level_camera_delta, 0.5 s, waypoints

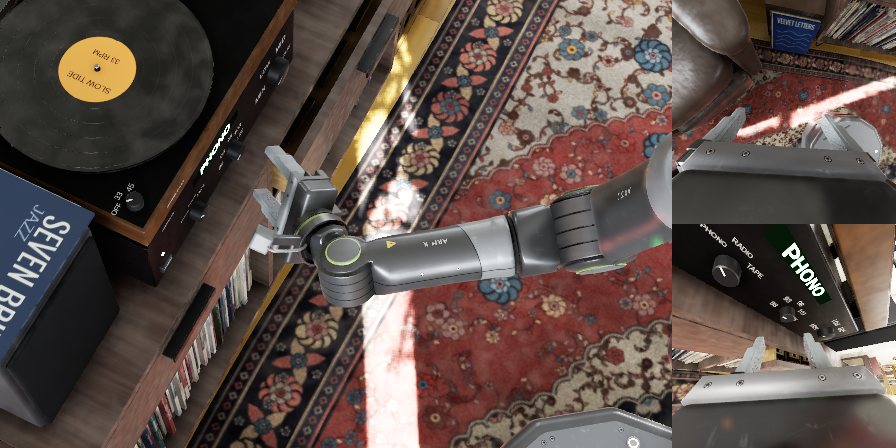R -24 1303 668, -46 39 80, 23 -82 53, 56. L 41 1237 -94, -27 95 16, 39 -5 92, 110. Camera 1358, 4 91 42, 100 -5 0

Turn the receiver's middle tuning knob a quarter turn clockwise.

R465502531512503496500 L500500500
